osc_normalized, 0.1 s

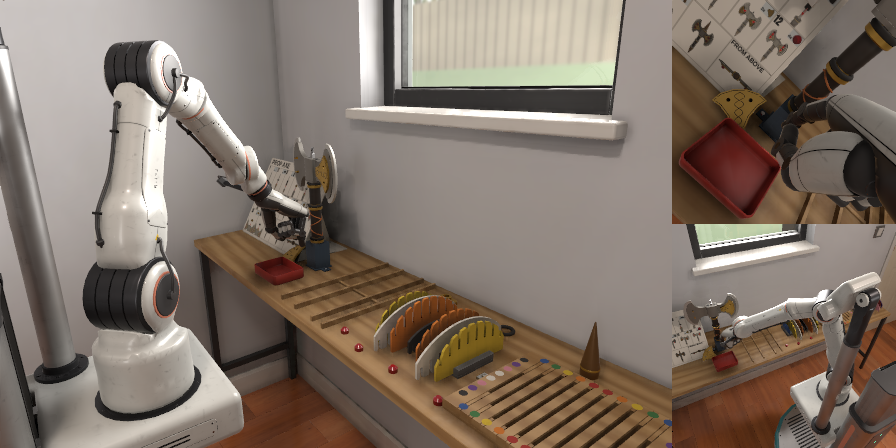R 513 379 93, -3 -2 -100, 98 21 -4, 0, tips 47 111 134, 41 156 172, 7 57 91, -14 53 83, -31 53 77. Base. Camera -50 -785 555, 51 81 -29, 84 -55 -4

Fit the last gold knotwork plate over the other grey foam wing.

[0.006, 0.035, -0.019, 0.003, 0.017, 0.015, 1.00, 0.000, 0.000, 0.000, 0.000, 0.000, 0.000, 0.000, 0.000, 0.000, 0.000, 0.000, 0.000, 0.000, 0.000, 0.000, 0.000, 0.000, 0.000]
